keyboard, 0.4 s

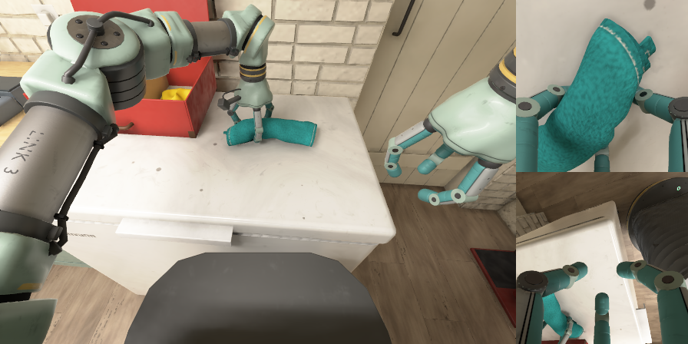R 238 251 216, -5 99 14, -79 4 -61, 40, tips 0 -28 147, 24 14 146, -24 14 147. L -12 382 500, 0 100 0, -96 0 29, 61, tips 0 39 146, 33 -19 146, -33 -19 146. Base. Head 0 48. Camera 401, 0 75 67, 100 0 0

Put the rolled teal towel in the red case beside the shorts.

L> a2 r3 s2 x37 thumb 0 -13 -2 index -12 8 -3 middle 13 7 -3
